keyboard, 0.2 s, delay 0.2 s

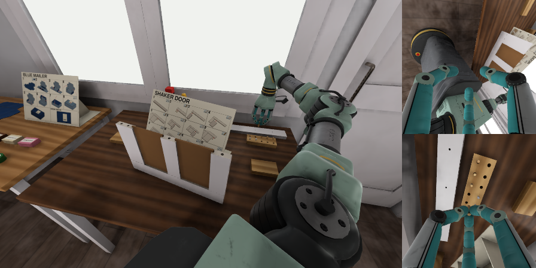R 300 425 642, 0 100 0, -48 0 -88, 3, tips 0 -9 146, 9 5 146, -8 5 146. L -445 210 -40, 38 82 43, -40 -27 87, 46, tips 0 31 146, 27 -15 146, -27 -16 146. Base. Head -48 38. Camera 548, 0 62 79, 100 0 0

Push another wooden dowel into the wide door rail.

R> r7 x3 L> r7 x1
